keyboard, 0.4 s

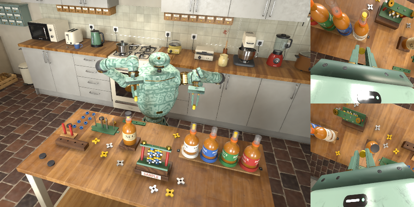R -111 690 1159, 10 92 -37, -96 -1 -28, 19. L 285 778 1203, -10 86 -51, -98 0 19, 19. Base. Camera 1106, 1 54 84, 100 -2 0

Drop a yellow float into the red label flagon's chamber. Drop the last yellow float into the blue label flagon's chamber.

R> x5 L> x5 B 36 72 -2.1
